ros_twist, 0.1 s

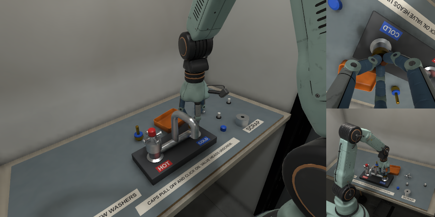R 353 -99 108, 0 0 -100, -1 100 0, 6, tips 0 -6 147, 12 7 147, -12 7 147. Base. Camera -1 254 456, 72 -47 -51, -58 -81 -8

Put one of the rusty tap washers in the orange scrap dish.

twist: {linear: {x: 0.000, y: 0.000, z: 0.000}, angular: {x: 0.00, y: 0.00, z: 0.00}}
gripper: {position: 0.000}
thumb: {thumb_x: 0.000, thumb_y: 0.019, thumb_z: -0.013}
index: {index_x: -0.024, index_y: -0.012, index_z: -0.024}
middle: {middle_x: 0.024, middle_y: -0.013, middle_z: -0.025}
cmd_vel: {linear: {x: 0.000, y: 0.000}, angular: {z: 0.00}}
